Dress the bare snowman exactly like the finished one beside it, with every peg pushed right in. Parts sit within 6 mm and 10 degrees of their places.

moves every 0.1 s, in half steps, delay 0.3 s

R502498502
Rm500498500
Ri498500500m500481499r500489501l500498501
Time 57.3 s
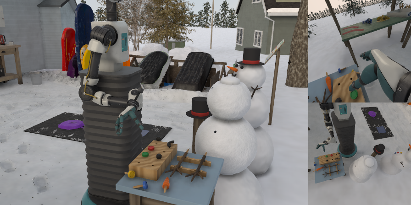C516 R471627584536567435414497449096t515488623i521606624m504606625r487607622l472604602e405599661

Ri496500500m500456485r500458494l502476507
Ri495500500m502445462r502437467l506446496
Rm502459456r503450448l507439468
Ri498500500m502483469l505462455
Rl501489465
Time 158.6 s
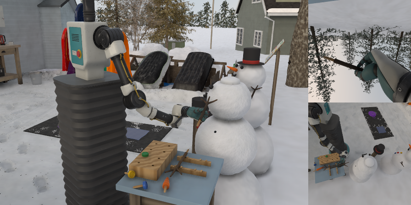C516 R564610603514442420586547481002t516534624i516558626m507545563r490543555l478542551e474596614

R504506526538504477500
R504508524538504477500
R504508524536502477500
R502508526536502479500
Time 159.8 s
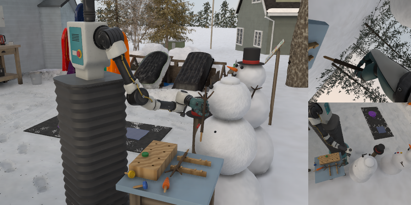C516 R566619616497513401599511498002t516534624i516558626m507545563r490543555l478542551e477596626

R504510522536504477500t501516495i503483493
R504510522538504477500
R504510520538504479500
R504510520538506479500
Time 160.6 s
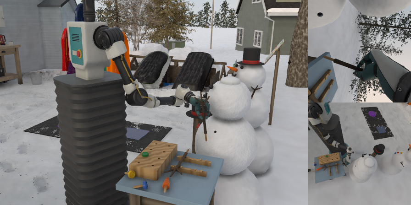C516 R569627626503562422598482489003t516533624i516558625m507545563r490543555l478542551e475596625

R505510516538504479500
R505510516536506479500
R505510516536506479500
R505510514533504481500
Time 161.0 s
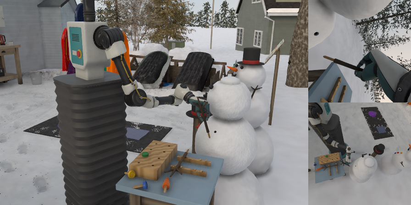C516 R570630629510577437594472482003t516533624i516558625m507545563r490543555l478542551e473597622

R503508510529502483500
R503504508523502488500
R500500504513502493500
hold
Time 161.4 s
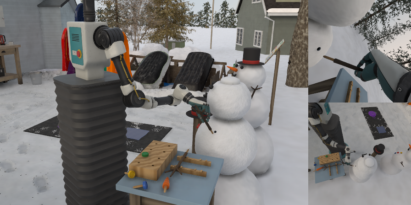C516 R572633633521588457589465470003t516533624i516558625m507545563r490543555l478542551e471597619

hold
hold
R502498504
R505500506
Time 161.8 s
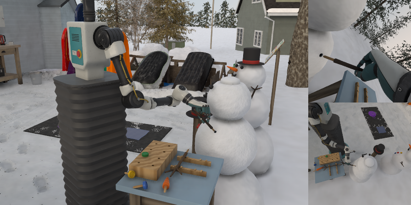C516 R572634634523590462587464468003t516533624i516558625m507545563r490543555l478542551e471598618

R507502507502500502500
R507502507
R507504507
R505504510
R505504510
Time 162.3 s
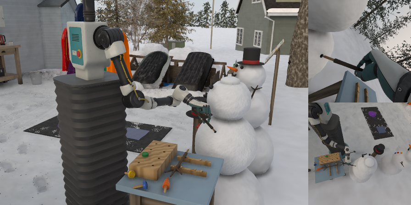C516 R574634634522590463588465467003t516533624i516558625m507545563r490543555l478542551e472597619

R503504510
R503506508
R505506508
R505504508
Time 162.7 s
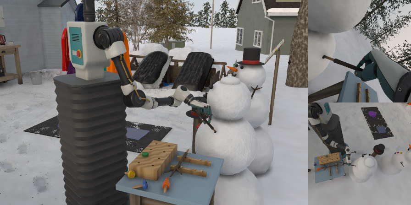C516 R575636636522590463588465467003t516533624i516558625m507545563r490543555l478542551e473597621

R505504510
R503506510
R505504510
R505504508
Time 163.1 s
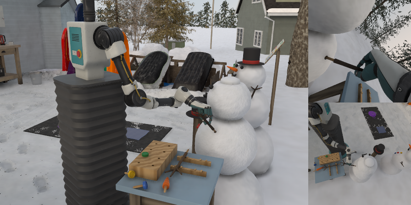C516 R576637637522590463588465467003t516533624i516558625m507545563r490543555l478542551e474597623

R505504508
R505506508
R505504508
R505504508
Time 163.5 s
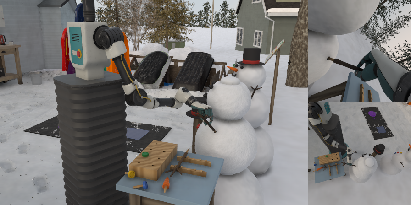C516 R578639639522590463588465467003t516533624i516558625m507545563r490543555l478542551e475596625

R505504508
R505504510
R505506508
R503506508
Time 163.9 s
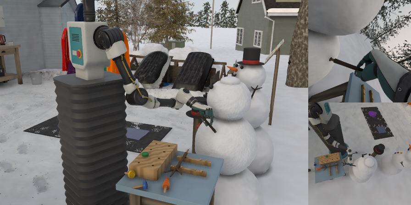C516 R579641640522590463588465467003t516533624i516558625m507545563r490543555l478542551e476596627

R503504508
R505502510
R505504510t501518494i503485494
R505506508
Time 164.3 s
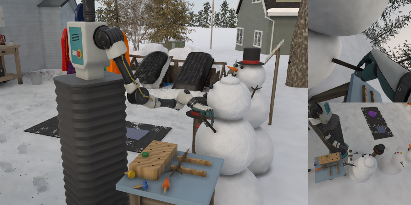C516 R580642642522590463588465467003t516533624i516558625m507545563r490543555l478542551e478595629

R503506510
R496494500
Rt505517494
hold
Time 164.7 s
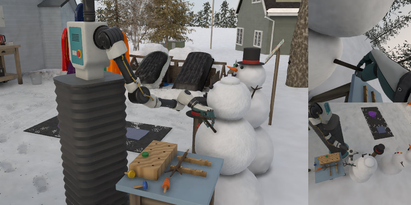C516 R581643643522590463588465467002t514534624i516558625m507545563r490543555l478542551e479595631

hold
hold
R498496500
R496498500
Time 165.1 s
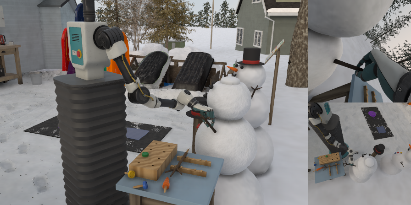C516 R581643643522590463588465467002t514534624i517558625m507545563r490543555l478542551e478595630

R494500499498498498500
R492504497
R492506497
R494504497t502508497i500491497
Rt499500500i500499500
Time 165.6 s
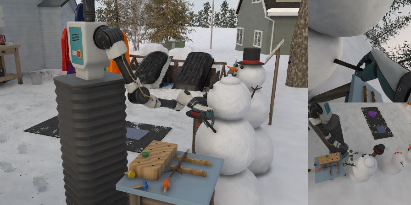C516 R580644642523590463588464468002t515534624i517558625m507545563r490543555l478542551e478595630

Rt499498500i500502500
Rt500496500i501504500
Rt500491500i500510500m500500502r500499502l500499501
R498496500i499510499m500501504r500498506l501498505
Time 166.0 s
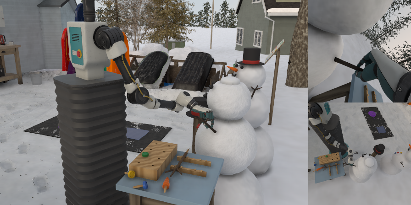C516 R580645642523590463588464468005t514532624i517561626m507545563r490543555l478542551e477595629

Rt500495500i498506499m500500506r500499504l500499503
Ri499501500m500500506r500499503l501498505
R497484510m499499505r500499505l500500503
R494462527m499500502
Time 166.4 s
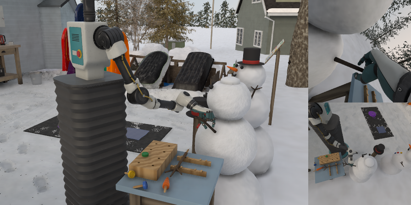C516 R580645642523590463588464468018t514524624i515570625m507545568r490541560l478541554e477595629

R491444541m500500502r500500504l500500502
R492440545m500500502
R493456535
R496476518l501500501
